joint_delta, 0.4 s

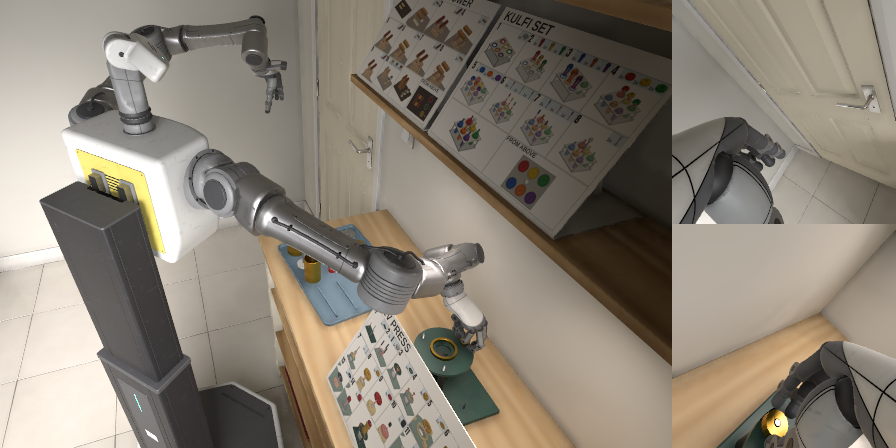R joints -15 80 -7 84 -135 81 -67, 316 -750 120, -1 0 -100, -38 -92 1, 26, tips 15 29 133, 26 72 135, 6 71 135, -11 46 60. L joints 97 47 -71 92 -112 93 -97, 661 82 488, 0 0 -100, -94 -35 0, 104, tips 9 10 133, 25 -112 135, 6 -113 135, -11 -113 131. Torso joints 923. Base. Camera -555 -843 1083, 70 40 -59, 49 -87 1

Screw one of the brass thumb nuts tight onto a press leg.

R327592515556487125274501t500500501i500500500m500500500r500498506 L499499499499499499500500 B500500500
